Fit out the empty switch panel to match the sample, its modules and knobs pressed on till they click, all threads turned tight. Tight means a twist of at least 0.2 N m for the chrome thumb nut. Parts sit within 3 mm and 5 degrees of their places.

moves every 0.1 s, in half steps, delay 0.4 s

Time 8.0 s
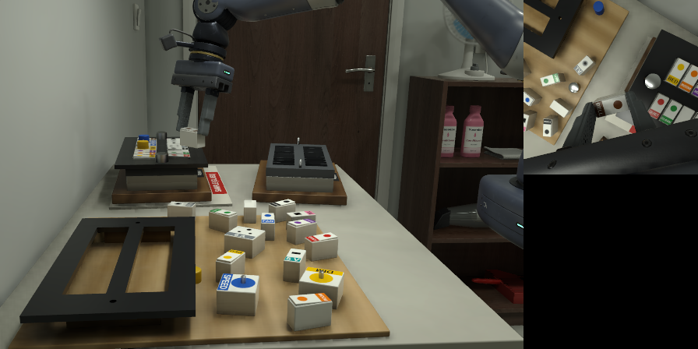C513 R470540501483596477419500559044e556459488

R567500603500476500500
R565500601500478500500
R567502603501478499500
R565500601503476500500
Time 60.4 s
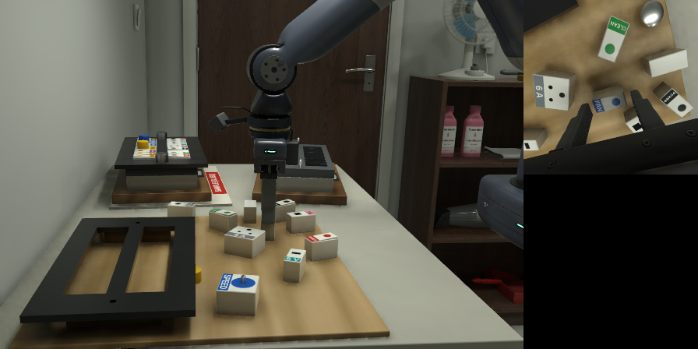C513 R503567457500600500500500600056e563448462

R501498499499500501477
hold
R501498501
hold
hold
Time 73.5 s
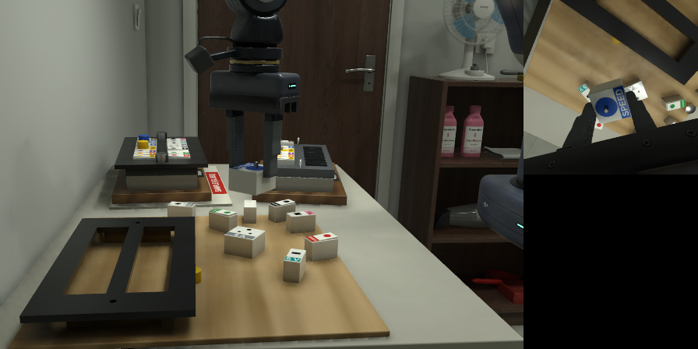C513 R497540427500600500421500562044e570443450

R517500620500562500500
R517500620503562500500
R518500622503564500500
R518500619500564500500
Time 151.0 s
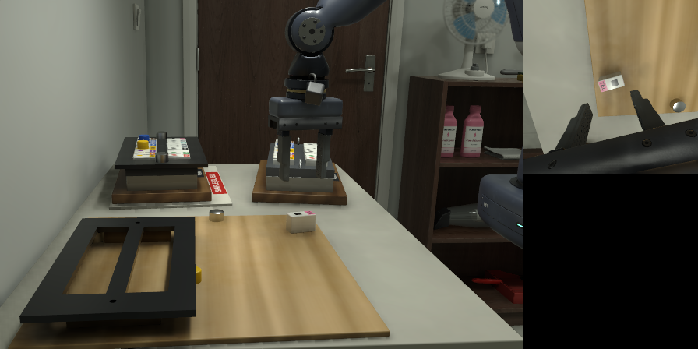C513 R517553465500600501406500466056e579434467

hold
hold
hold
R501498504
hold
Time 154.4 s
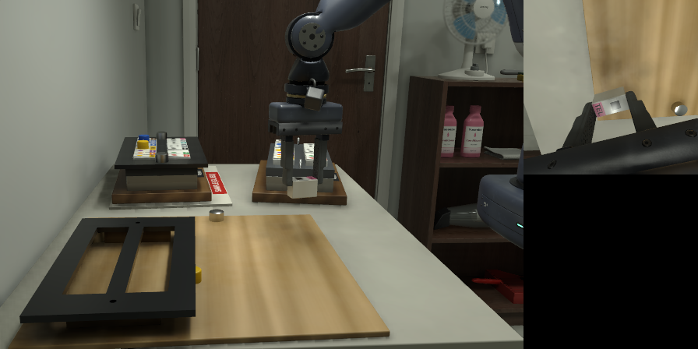C513 R518551466499600500406500467044e578435466

R520502626501512499500
R520504626501514499500
R518504627501514501500
R518502627501514501500
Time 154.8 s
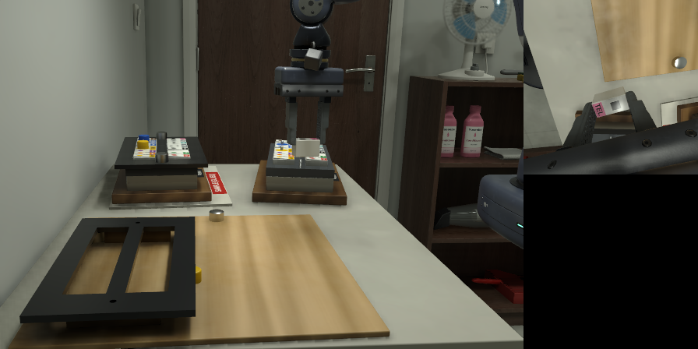C513 R521541488500600499403499475044e587430474

R518500625503512500500
R520502626501512499500
R520502626500514500500
R520502626500514500500
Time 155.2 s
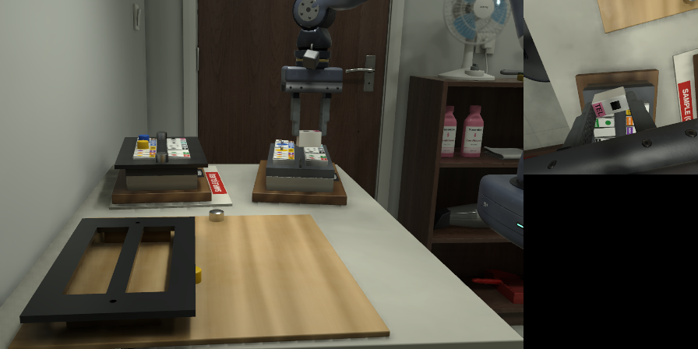C513 R525541515500600499401499485044e587431486

R520502626503512500500
R518506625503512500500
R517510620501514501500
R514520595500510500500
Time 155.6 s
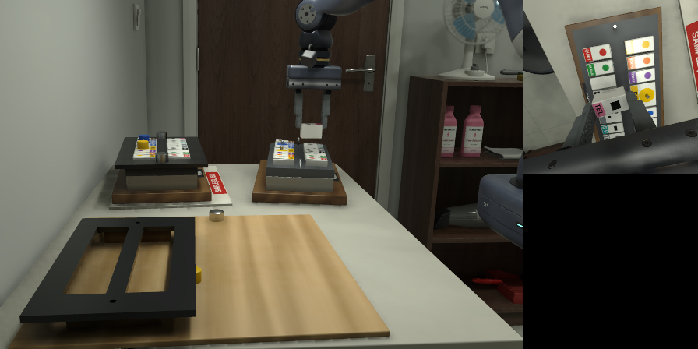C513 R529542543500600499400500495044e586436498

R509536552501506499500
R503534517
R500516503
hold
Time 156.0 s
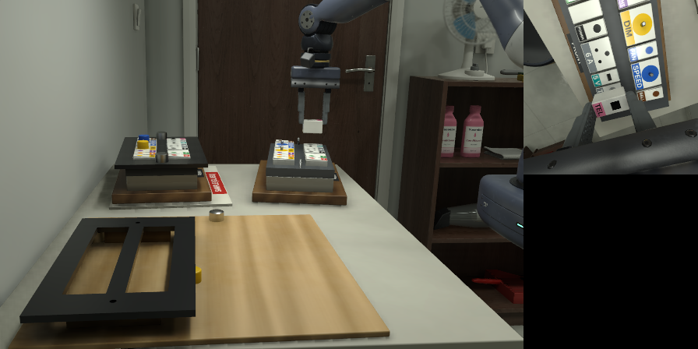C513 R532544569500600499400500504044e584444513

R500498497
hold
hold
hold
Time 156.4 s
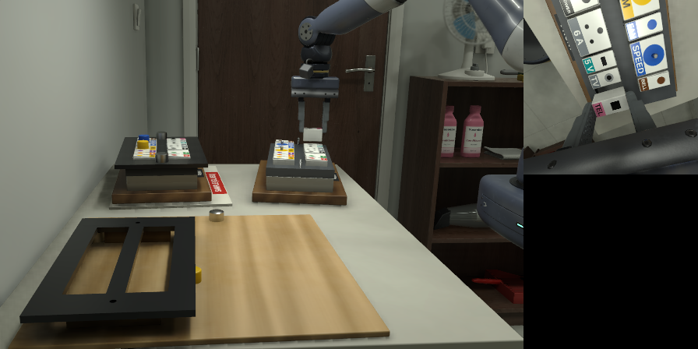C513 R533549574500600500400500506044e583450518

R501498496
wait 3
R501506499
R503514497
R503520497
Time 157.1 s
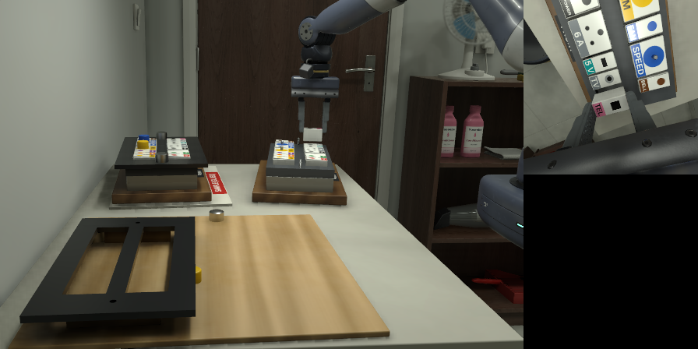C513 R533549573500600500400500506044e583449518

R501520499
R501524499
R500526497
R500528500
R500532500
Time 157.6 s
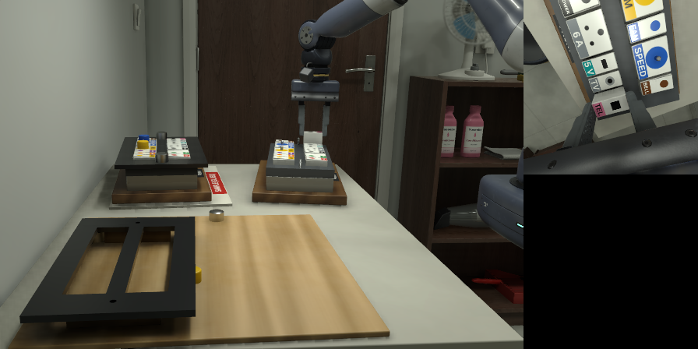C513 R533552573500600500400500506044e582450519

R501532499
R501536499
R501532499
R501528499
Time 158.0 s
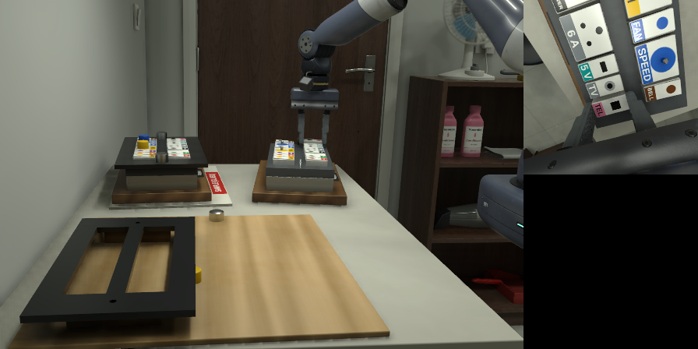C513 R533557573500600500400500506044e581452520

R501512499
R501496499
R501492499
hold
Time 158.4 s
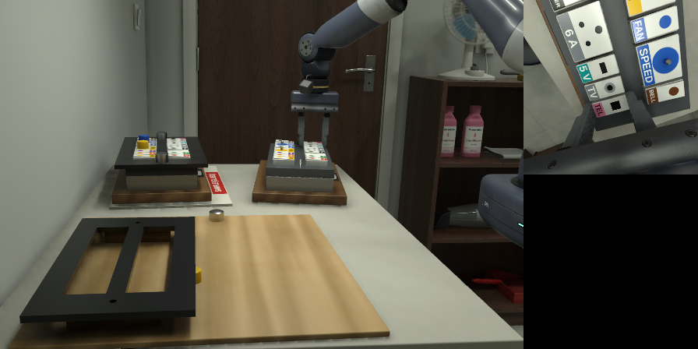C513 R533558573500600500400500506044e580453520

hold
R500492500500500500512
hold
hold
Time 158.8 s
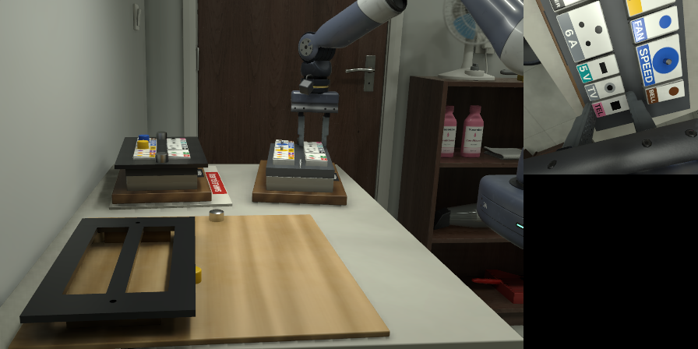C513 R533558573500600500400500506044e581453520

hold
R501486496
R501460496
R492440477
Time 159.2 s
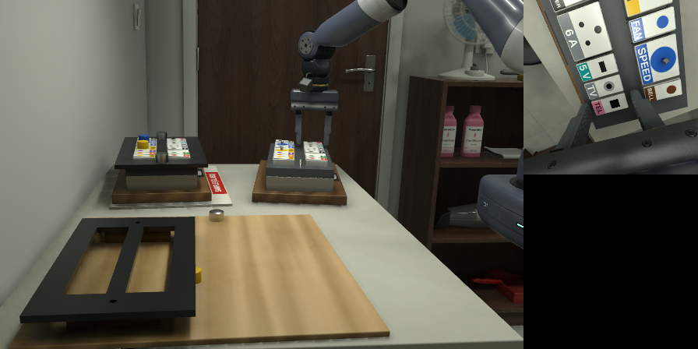C513 R533557573500600500400500506056e581452520

R477438442500498500500
R463454408500496500500
R455480391500496500500
R450498383500496500500
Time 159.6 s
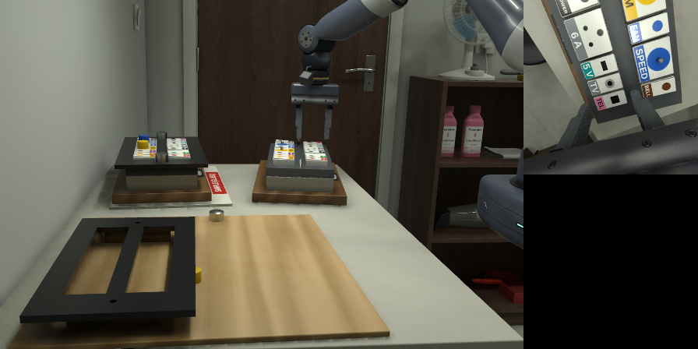C513 R533553573500600500400500506056e582451519

R450502381500496500500
R452502382499496501500
R452502382499496501500
R452504382499496499500
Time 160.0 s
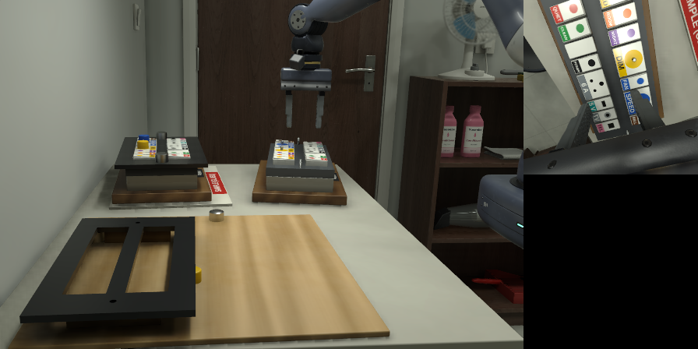C513 R524544552500600500400500503056e582443507

R450502383499496499500
R452502385499496501500
R452502385499496501500
R450502383499496501500
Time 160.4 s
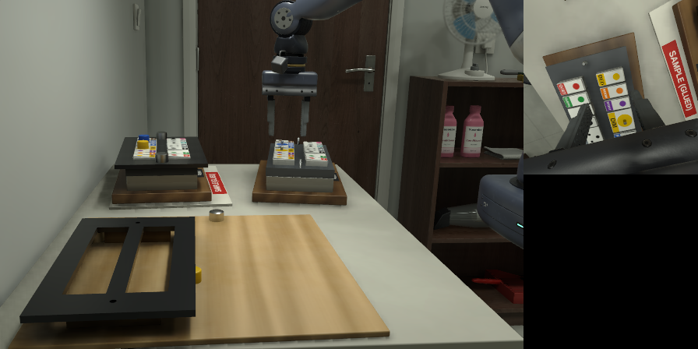C513 R513545526500600501400500500056e578440495

R449502382500494500500
R452502382
R450502383499496501500
R452500385499496501500
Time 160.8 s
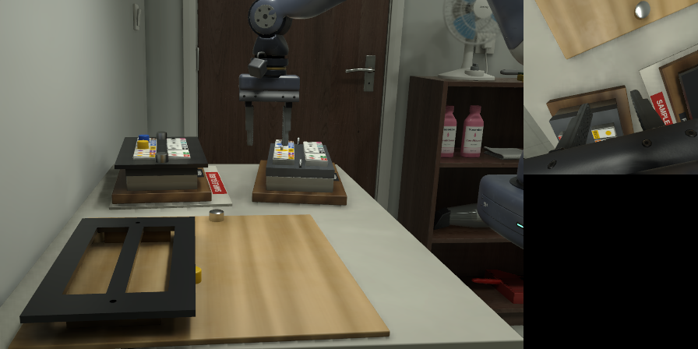C513 R502545501500600500400500497056e572441484

R450502383499496501500
R452502385499494501500
R452502385
R452500385500496500500
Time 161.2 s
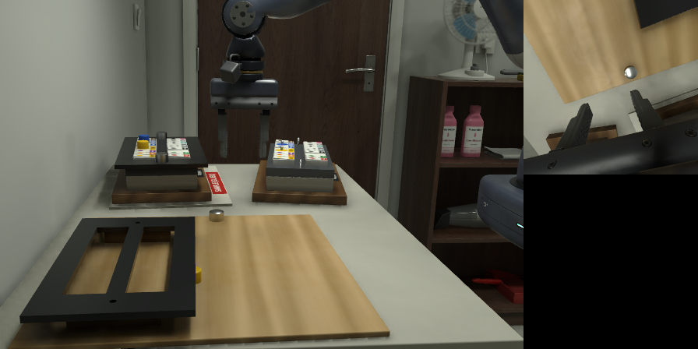C513 R491546475500600500400500494056e566445472

R452502388500496500500
R463512410499496501500
R479528447
R490530479
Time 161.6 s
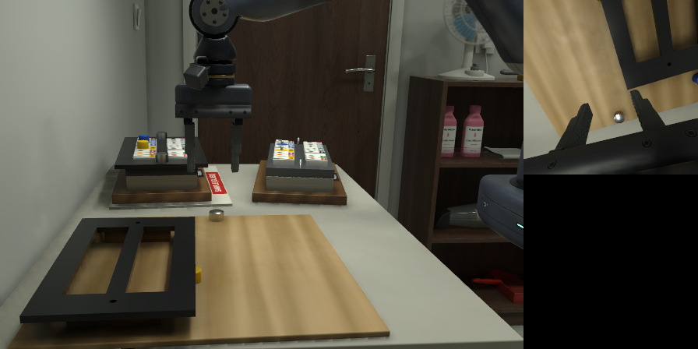C513 R482547452500600500400500491056e559453460

R497516494
hold
hold
hold
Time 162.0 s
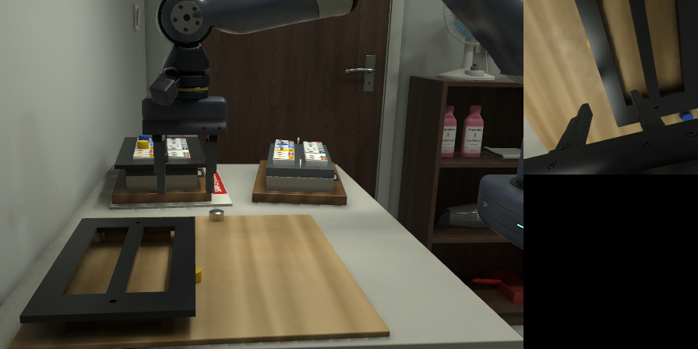C513 R473551432500600500401500488056e552464450

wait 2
R503498506
hold
R501498504
hold
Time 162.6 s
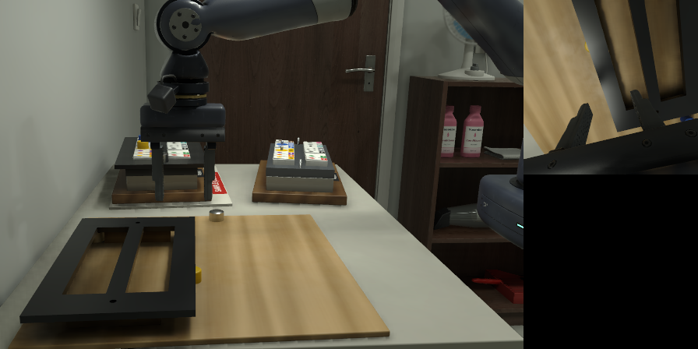C513 R473552432500600500401500488056e552465450

hold
R504508482500500500488
R506520460
R506530446
R508536442
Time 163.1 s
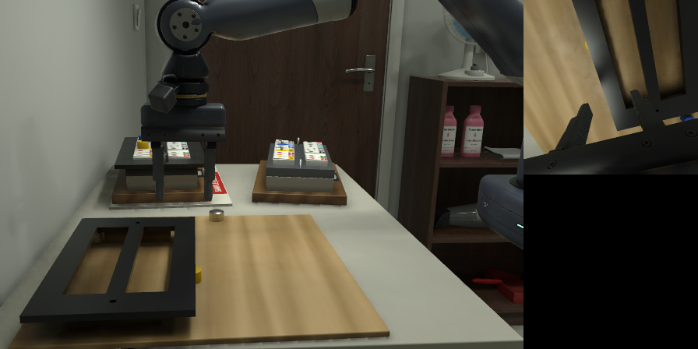C513 R473552433499600500401499488056e552465450

R508542453
R505542470
R502538487
R501532496
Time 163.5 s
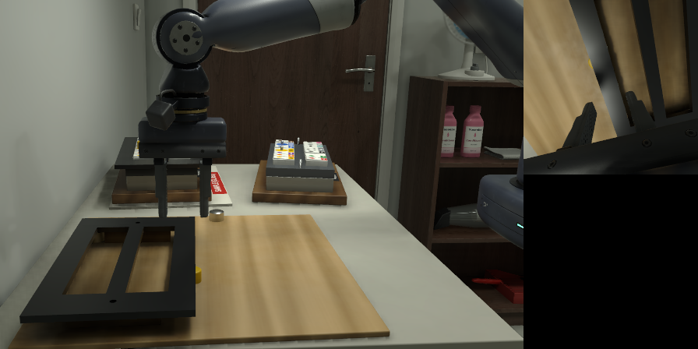C513 R474557424500600500401500489044e551468446

R501516501
hold
hold
R501498501500500500475
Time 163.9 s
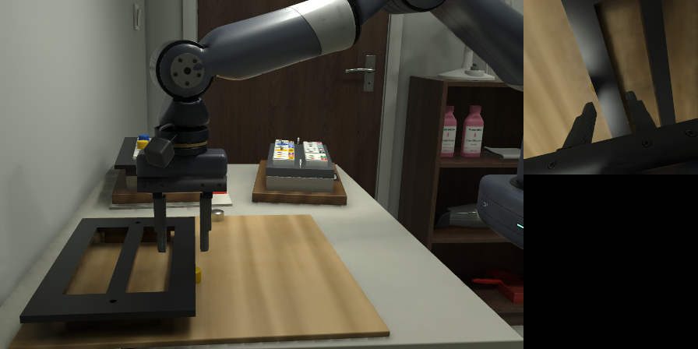C513 R474565418500600500401500488044e549474442

hold
hold
hold
R501494501
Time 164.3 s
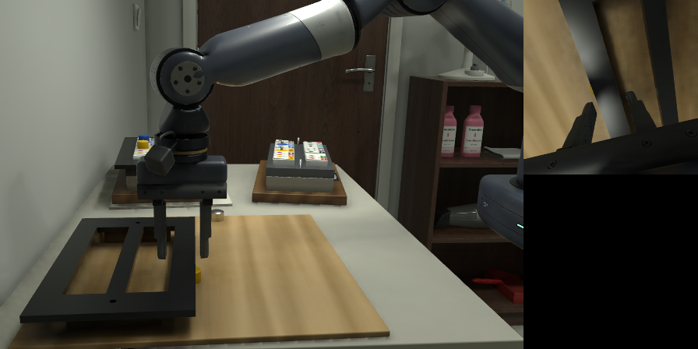C513 R474568418500600500401500488042e549475442

R501476501
R501452501
R503426503
R504410507
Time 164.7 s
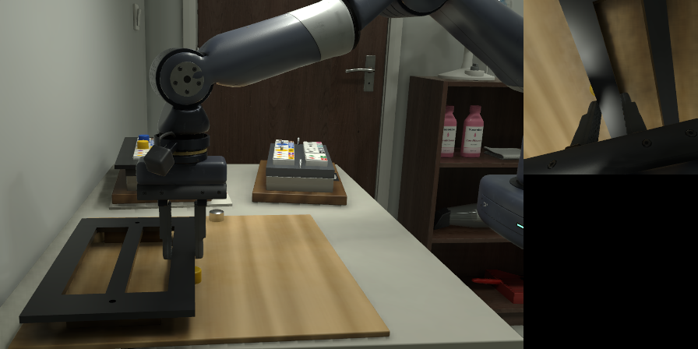C513 R474568418500600500401500488030e549475441

R512408524
R524422544500502500500
R535448567500504500500
R543476581
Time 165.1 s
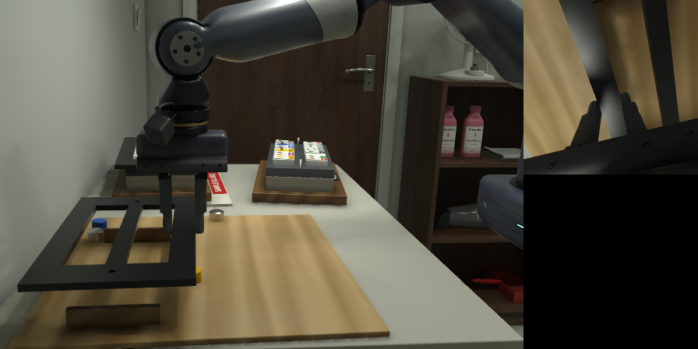C513 R475559418500600500401500488030e551471442

R547492588499504501500
R547498588
R546498590500504500500
R546498590
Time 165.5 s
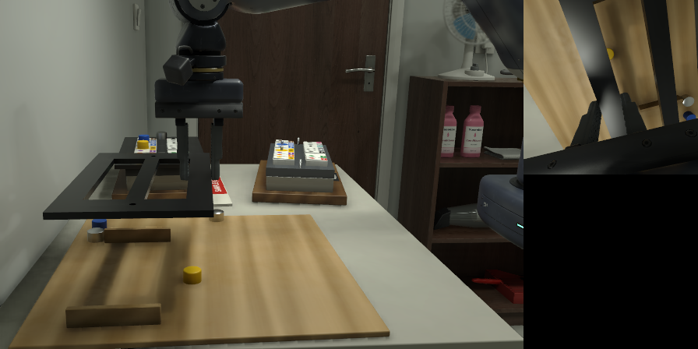C513 R480543429500600500400500490030e557458448

R547498591501504501500
R548498590501504501500
R548498590
R547498588500502500500
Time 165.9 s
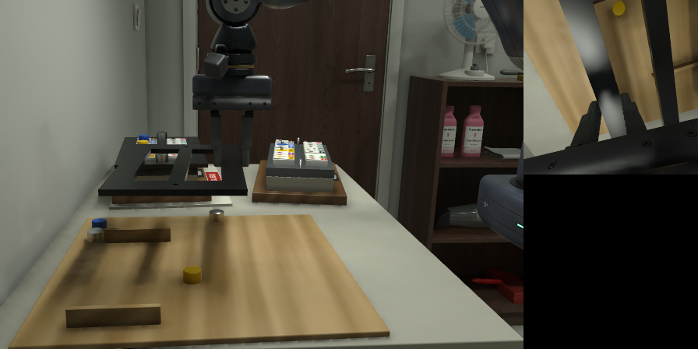C513 R490543448500600499400500493030e564447458

R547498588500504500500
R547498588501504501500
R547498588501504501500
R547500588500504500500
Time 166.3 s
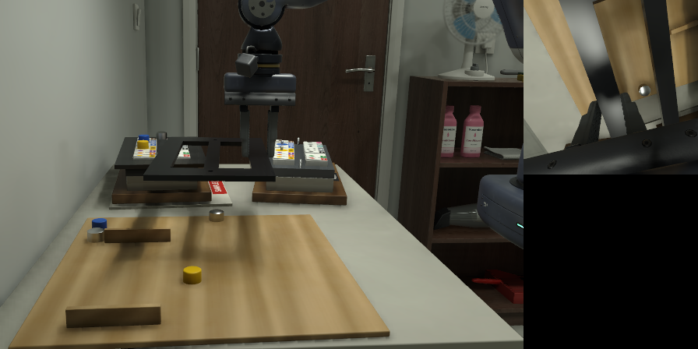C513 R500543468500600500400500495030e571440467

R546500587500504500500
R546498590
R547498588501504501500
R547498588
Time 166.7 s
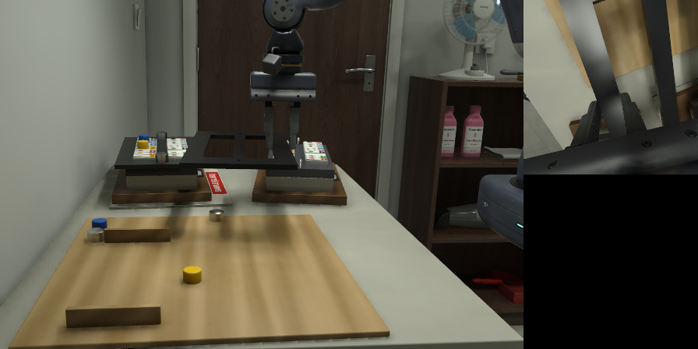C513 R510543487500600500400500498030e578435475

R546498587501504501500
R546498587
R547500588500504500500
R547500588
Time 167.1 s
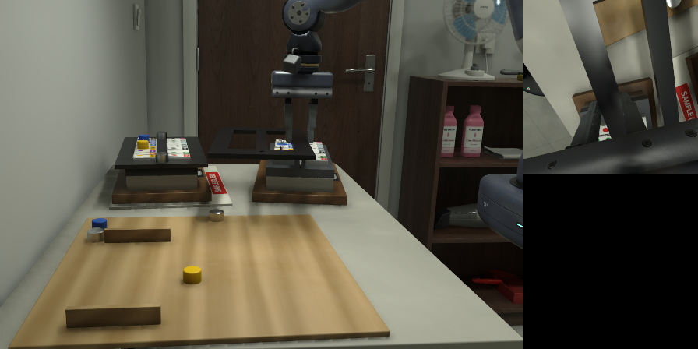C513 R519543504500600499400500500030e583433483

R546498587501504501500
R544500585501504501500
R542510580
R536522571501502501500
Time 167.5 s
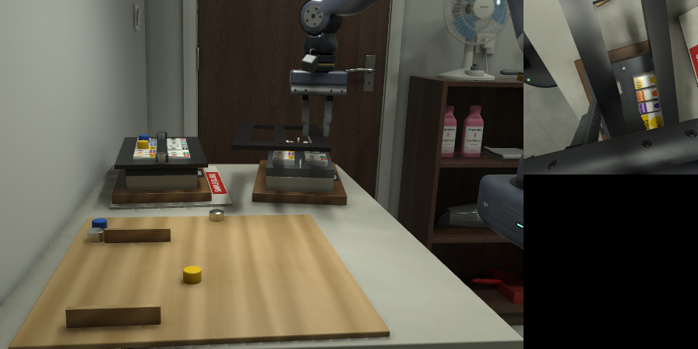C513 R530544526500600499400500503030e587433491

R522532543
R510534516
R501520501
R501506499500500500500
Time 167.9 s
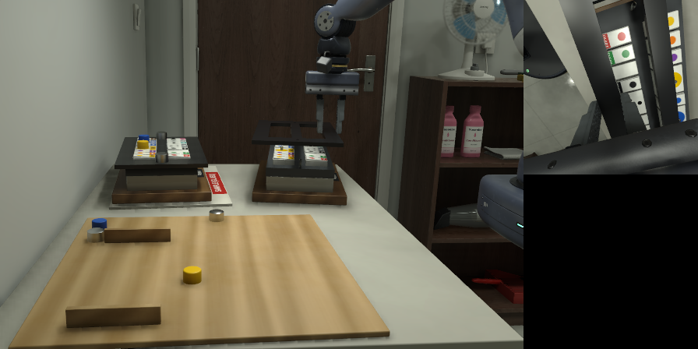C513 R539545544500600499400500505030e590434499

hold
hold
hold
hold
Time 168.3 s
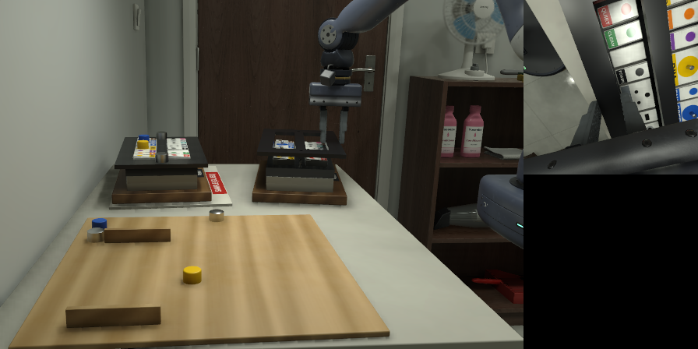C513 R541551548500600500400500505030e589437504

R500498497
hold
R500498497
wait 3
R500500500
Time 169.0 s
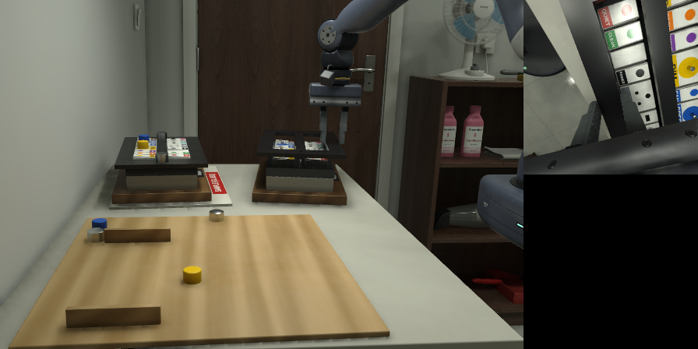C513 R541551548500600500400500505030e589437504

R500506500
R500510500
R501510499
hold
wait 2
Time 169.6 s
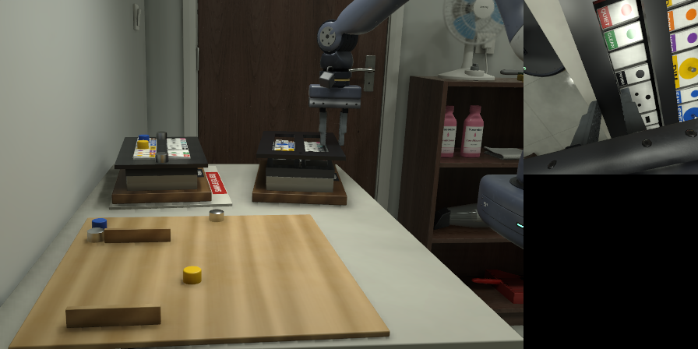C513 R541553548500600500400500505030e588437504

R500502500
R500504500
R500506500
R501504499
R501502499
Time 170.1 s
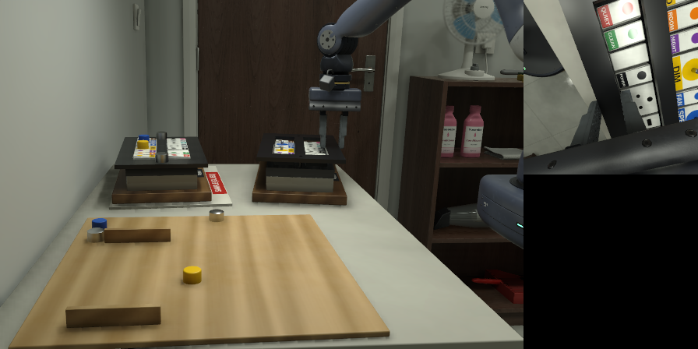C513 R541554547500600500400500505030e588438505

hold
hold
hold
R500500500500500500510
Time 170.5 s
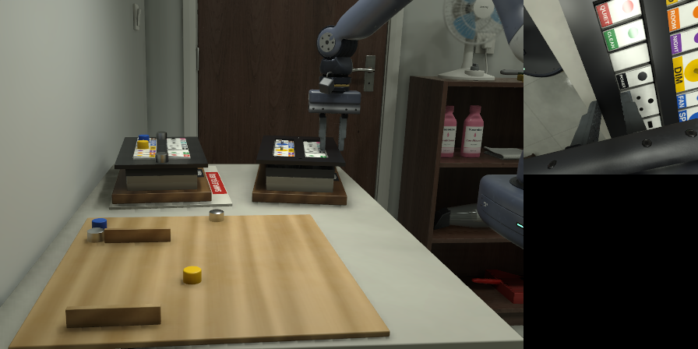C513 R541555548500600500400500505030e587439506

R500500500500500500509
hold
R501500499
R501490499
R501476499
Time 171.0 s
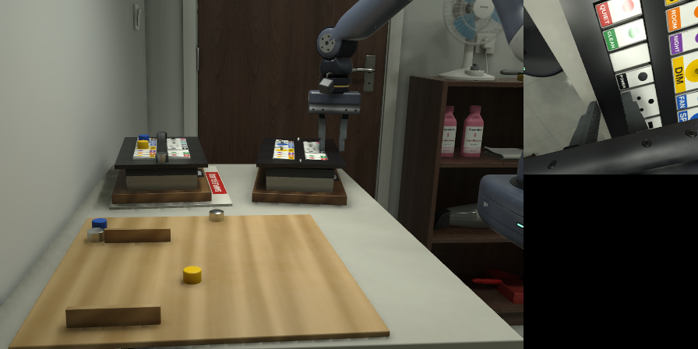C513 R541555548501600500400501505037e587439506

R501466499
R503464500
R501474501
R501488499
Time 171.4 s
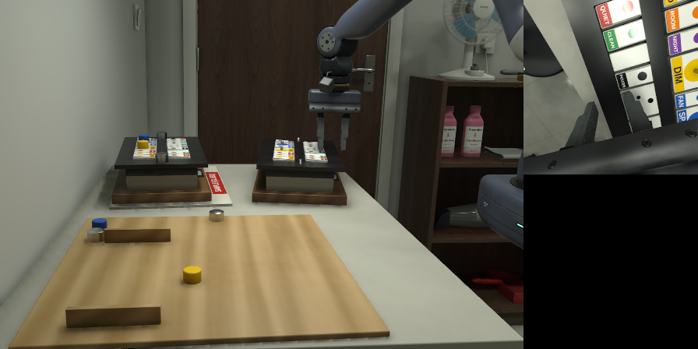C513 R541554548500600500400500505039e587438505

hold
hold
hold
R494482489
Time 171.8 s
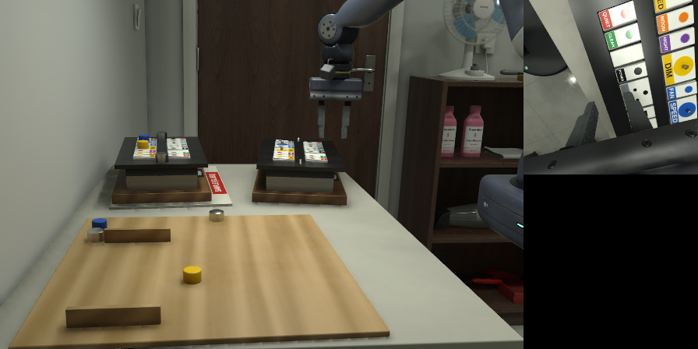C513 R541548548500600500400500505039e590436503

R486468469
R471476436
R459494406
R449502391
R448502386
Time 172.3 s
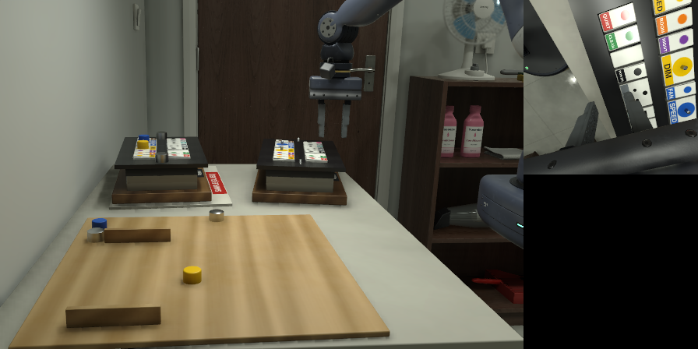C513 R541548547500600500400500506039e590435502

R449504388
R450504389
R450504389
R448502389
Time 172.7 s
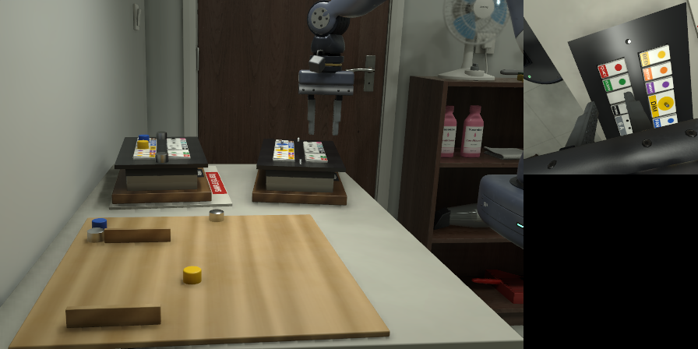C513 R532544529500600500400500505039e589433493

R448502389
R448502389
R449504388
R450504389
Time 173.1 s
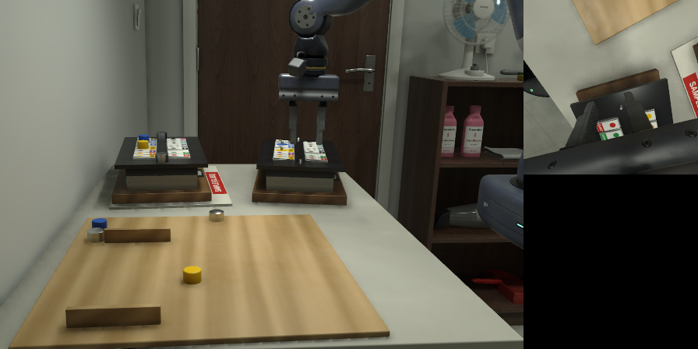C513 R521545504500600500400500506039e584433483

R450504389
R449502391
R448502389
R449502391
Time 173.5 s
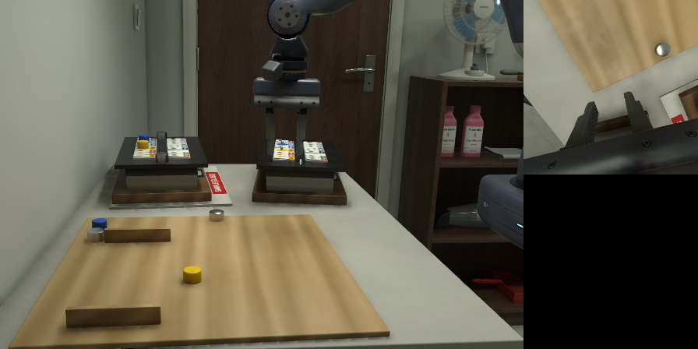C513 R509545479500600500400500506039e577436473

R448502389
R448502389
R449504388500502500500
R450506392
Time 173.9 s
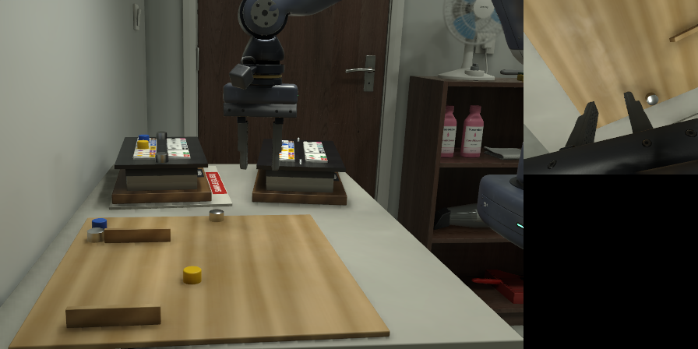C513 R498546455500600500400500506039e569442462

R454524405499500501500
R463542419
R479550453
R493546484
